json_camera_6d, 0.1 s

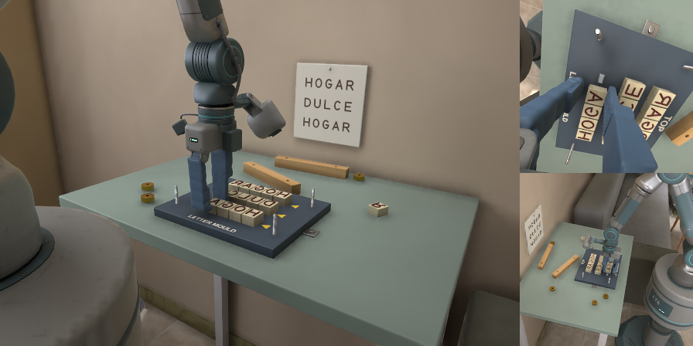R -78 47 706, -1 94 33, 55 -27 79, 37. Base. Camera 311, 2 -95 -32
{"arm": {"position": [-0.078, 0.047, 0.706], "rotation": [-0.835, -0.189, 0.517, 0.550, -0.270, 0.790], "gripper": 0.037}, "base": [0.000, 0.000, 0.000]}

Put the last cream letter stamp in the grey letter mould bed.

{"arm": {"position": [-0.075, 0.021, 0.697], "rotation": [-0.853, -0.180, 0.489, 0.521, -0.275, 0.808], "gripper": 0.037}, "base": [0.000, 0.000, 0.000]}
